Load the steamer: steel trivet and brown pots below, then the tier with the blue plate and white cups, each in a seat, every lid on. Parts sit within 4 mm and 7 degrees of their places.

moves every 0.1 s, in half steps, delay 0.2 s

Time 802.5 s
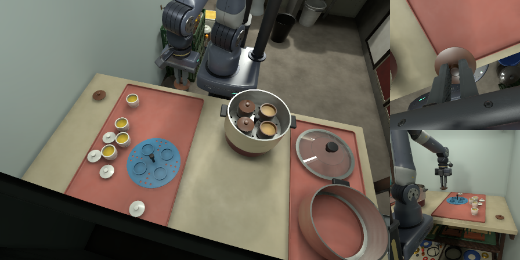C559 R495635380499600501407499536014e536535441

R600496449498498499500
R598498449
R597498447
R601500444499498498500
R599504447
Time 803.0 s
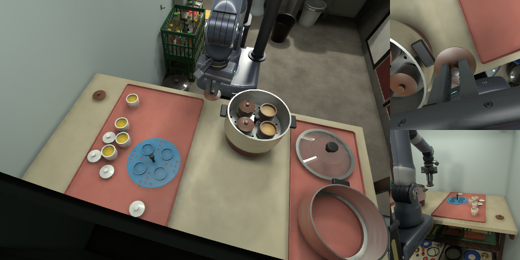C559 R522633367499600500406499535014e537535441

R599506447
R599508447
R597512447499498498500
R599518447
R593526449
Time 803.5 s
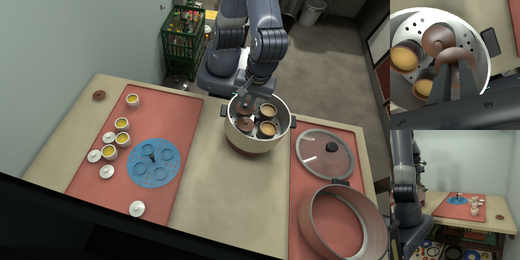C559 R549635353500600501406499534014e539536428

R570532461
R547534474
R525522487
R507508496
hold
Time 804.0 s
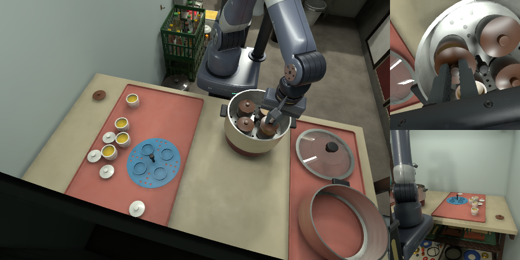C559 R569642343500600501406500533014e546540413

R498500501500498500500
R498498501
hold
hold
hold
R497498503
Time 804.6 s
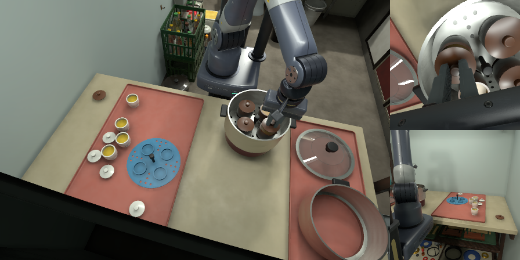C559 R569642343500600501405500533014e547541412

R495498504
hold
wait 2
R500502500
R499506498
R498516499
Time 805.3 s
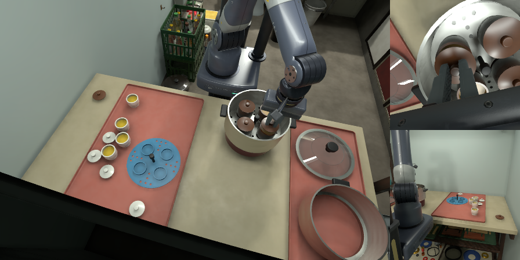C559 R568642343500600501405500533014e546541412

R498522501
R498518501
R498508501499500498511
R499502502
R499500502
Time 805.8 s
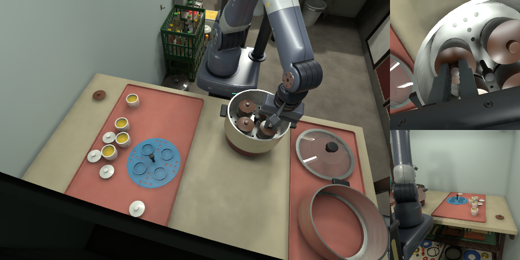C559 R568647342500600501405500533014e547542410

hold
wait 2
R491480505
R479462508
R455460517
R431468528
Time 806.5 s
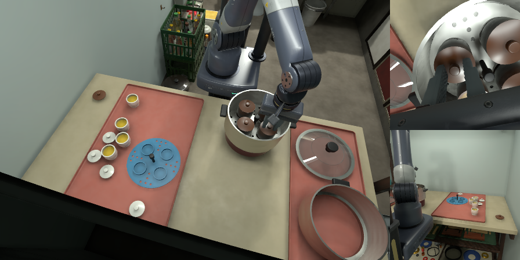C559 R568646343501600501405501533025e547541411

R412478535500498500500
R405486537
R401494539
R401498539
R400500537501498502500
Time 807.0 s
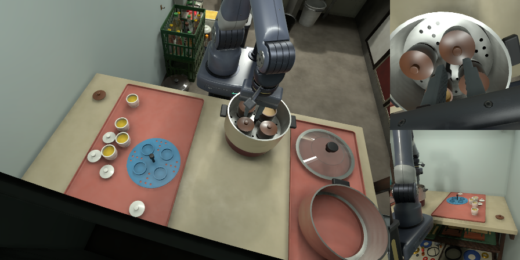C559 R549638350501600500405501532025e539537423

R398502537
R399506539
R401508539501500502507
R400508537501498502500
R398508537
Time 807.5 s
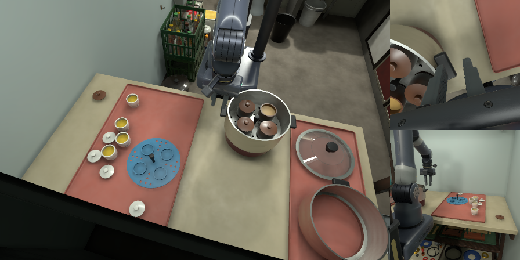C559 R522638360501600500405501531025e535536431

R401510539
R403512538
R400512537500498500500
R398512537
R402514536
